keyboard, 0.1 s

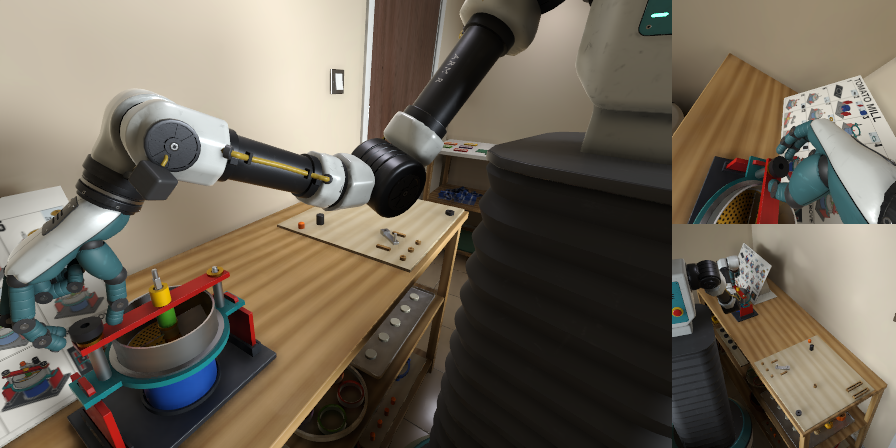R -268 247 271, 0 100 2, -79 1 -61, 35, tips 15 22 125, 24 72 125, 6 72 125, -10 40 66, -22 39 60. Base. Camera 425, 1 41 91, 100 -2 0

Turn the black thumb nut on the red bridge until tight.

> q10
